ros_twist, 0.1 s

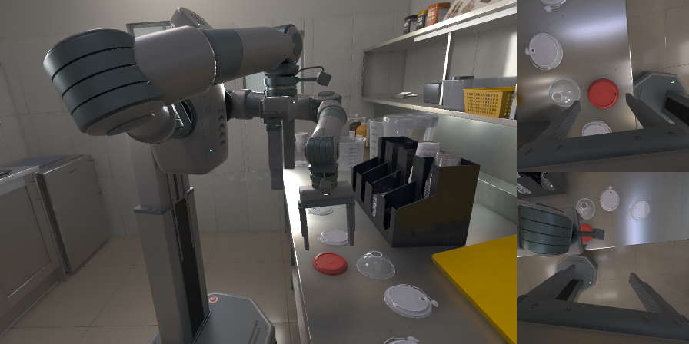R 424 -307 303, 0 0 -100, 0 -100 0, 128. L 519 -196 71, 8 2 -100, -97 -24 -8, 108. Base. Camera 543 -890 494, -28 91 -30, 96 27 -6

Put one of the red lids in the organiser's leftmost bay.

right_twist: {linear: {x: 0.000, y: 0.000, z: 0.000}, angular: {x: 0.00, y: 0.00, z: 0.00}}
right_gripper: {position: 0.128}
left_twist: {linear: {x: 0.001, y: -0.001, z: -0.065}, angular: {x: 0.00, y: 0.00, z: 0.00}}
left_gripper: {position: 0.108}
cmd_vel: {linear: {x: 0.000, y: 0.000}, angular: {z: 0.00}}
